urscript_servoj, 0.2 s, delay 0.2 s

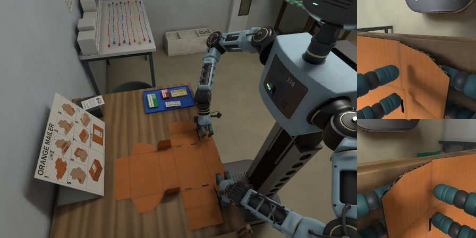R joints 45 59 -90 117 65 -44 -32, 323 -114 15, 0 45 -89, 1 89 45, 33, tips 19 -25 109, 19 25 109, -19 25 109, -19 -25 110. L joints 75 64 -123 116 80 -31 -42, 324 167 15, -1 -45 -89, 0 89 -45, 33, tips 19 25 109, 19 -25 109, -19 -25 109, -19 25 109. Torso joints 769. Base. Camera 581 470 897, -13 -63 -76, -98 19 0
servoj([0.7884, 1.0338, -1.5629, 2.0440, 1.1396, -0.7728, -0.5621]) # right
rq_move(179) # right
set_thumb([0.019, -0.025, 0.109]) # right
set_index([0.019, 0.025, 0.109]) # right
set_middle([-0.019, 0.025, 0.109]) # right
set_ring([-0.019, -0.025, 0.110]) # right
servoj([1.3028, 1.1110, -2.1416, 2.0312, 1.3974, -0.5388, -0.7245]) # left
rq_move(179) # left
set_thumb([0.019, 0.025, 0.109]) # left
set_index([0.019, -0.025, 0.109]) # left
set_middle([-0.019, -0.025, 0.109]) # left
set_ring([-0.019, 0.025, 0.109]) # left
set_torso([0.769])
set_base([0.000, 0.000, 0.0000])

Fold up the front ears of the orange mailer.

servoj([0.8224, 0.8886, -1.5261, 2.0872, 1.0647, -0.8876, -0.3818]) # right
rq_move(178) # right
set_thumb([0.019, -0.025, 0.110]) # right
servoj([1.3168, 1.0004, -2.0721, 2.1185, 1.2561, -0.6071, -0.4366]) # left
rq_move(180) # left
set_thumb([0.019, 0.024, 0.109]) # left
set_ring([-0.019, 0.024, 0.109]) # left
